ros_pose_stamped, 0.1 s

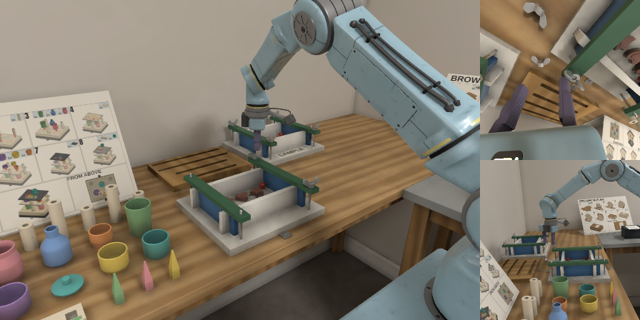R 675 -38 911, 0 0 -100, -76 65 0, 50. Camera -42 525 1251, 75 -53 -39, -58 -82 -1
pose: {position: {x: 0.6753, y: -0.0379, z: 0.9108}, orientation: {x: -0.419, y: 0.908, z: -0.001, w: 0.002}}
gripper: {position: 0.0498}

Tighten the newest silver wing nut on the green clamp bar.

pose: {position: {x: 0.6651, y: -0.0268, z: 0.9228}, orientation: {x: -0.416, y: 0.910, z: -0.003, w: 0.001}}
gripper: {position: 0.0278}
